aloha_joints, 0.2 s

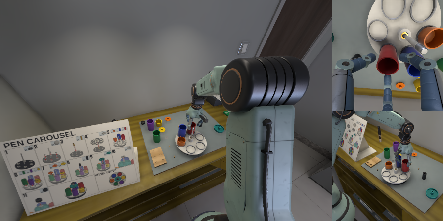R joints 21 20 101 3 51 -86, 457 -174 127, 3 -2 -100, 44 90 0, 57, tips 0 -37 146, 32 18 147, -31 18 146. Torso joints 293. Base. Camera 51 177 649, 72 -30 -62, -38 -93 0
[0.360, 0.341, 1.757, 0.046, 0.896, -1.503, 0.40, 0.000, -0.037, 0.146, 0.032, 0.018, 0.147, -0.031, 0.018, 0.146, 0.293, 0.000, 0.000, 0.000]

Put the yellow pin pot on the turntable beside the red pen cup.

[0.361, 0.334, 1.752, 0.046, 0.908, -1.503, 0.41, 0.000, -0.037, 0.146, 0.033, 0.018, 0.147, -0.032, 0.019, 0.146, 0.293, 0.000, 0.000, 0.000]
